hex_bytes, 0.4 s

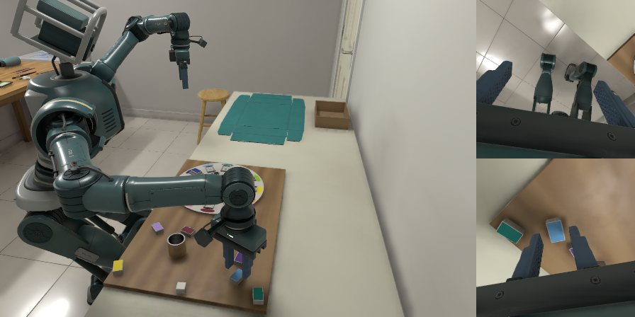R 3 557 519, 0 100 0, -79 0 61, 36. L -204 356 1249, 0 100 0, 24 0 -97, 110. Base. Camera 607, 0 48 87, 100 -1 0

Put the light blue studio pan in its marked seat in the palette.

7F87F98E0800800800BE8800800800800800800000800800800
